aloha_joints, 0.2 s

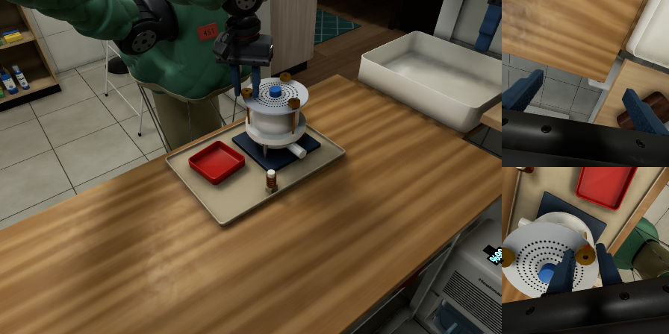R joints -28 133 43 134 -58 70 119, 523 -209 169, 0 0 -100, -82 -57 0, 30. L joints 119 21 -102 71 116 -98 49, 886 54 322, 0 0 -100, 0 100 0, 110. Torso joints 475. Camera 1071 -658 604, -56 46 -69, 67 75 -5
[2.082, 0.370, -1.778, 1.239, 2.018, -1.710, 0.851, 1.00, -0.484, 2.323, 0.751, 2.334, -1.005, 1.215, 2.077, 0.27, 0.475]

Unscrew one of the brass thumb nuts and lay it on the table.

[2.083, 0.371, -1.778, 1.240, 2.018, -1.710, 0.851, 1.00, -0.483, 2.323, 0.752, 2.336, -1.005, 1.215, 2.077, 0.12, 0.475]
